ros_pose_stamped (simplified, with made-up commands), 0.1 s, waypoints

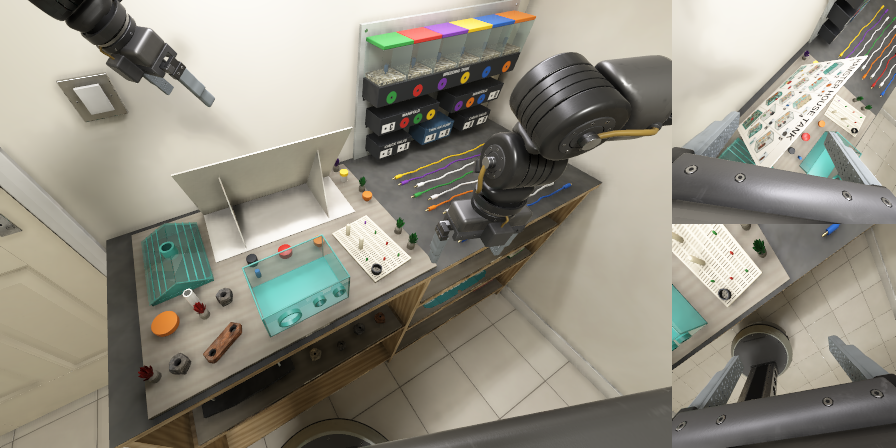R 394 -295 1037, 2 -2 -100, -2 -100 2, 110. L 698 185 1229, 35 -36 -86, -65 -76 6, 110. Base. Head -9 49. Camera 127 -13 1464, 65 -10 -75, -15 -99 0
right_pose: {position: {x: 0.3945, y: -0.2955, z: 1.0373}, orientation: {x: 1.000, y: -0.008, z: 0.012, w: 0.008}}
right_gripper: {position: 0.1100}
left_pose: {position: {x: 0.6976, y: 0.1850, z: 1.2291}, orientation: {x: 0.908, y: -0.326, z: 0.237, w: 0.116}}
left_gripper: {position: 0.1100}
base: {forward: 0.0000, left: 0.0000, turn_left: 0.000}
head: {pan: -0.152, tilt: 0.850}

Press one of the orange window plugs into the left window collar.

right_pose: {position: {x: 0.4211, y: -0.2890, z: 1.0266}, orientation: {x: 0.999, y: -0.026, z: 0.040, w: 0.022}}
right_gripper: {position: 0.0700}
left_pose: {position: {x: 0.6984, y: 0.1852, z: 1.2284}, orientation: {x: 0.906, y: -0.331, z: 0.238, w: 0.115}}
base: {forward: -0.0001, left: 0.0000, turn_left: 0.000}
head: {pan: -0.164, tilt: 0.849}
